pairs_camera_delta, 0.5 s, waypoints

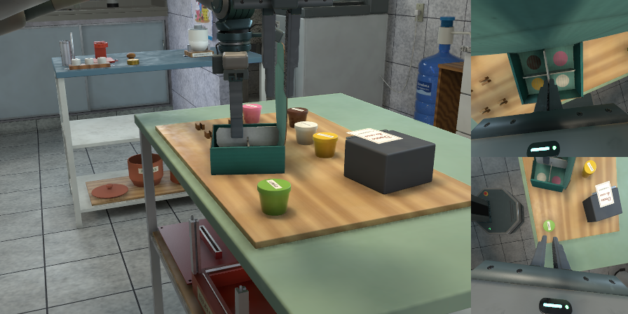R 63 -102 768, 2 87 50, 100 -4 3, 16. L 3 -53 1098, 3 95 32, 2 32 -95, 2. Base. Camera 377, -2 -95 -32

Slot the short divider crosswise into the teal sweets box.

R: position x=+1 y=+0 z=+0 rotation rx=-0.1 ry=-0.5 rz=-0.3 | L: position x=+0 y=+29 z=+11 rotation rx=+0.0 ry=+0.4 rz=+0.5 grip=-2 | base forward=+0 left=+0 turn_left=+0.0
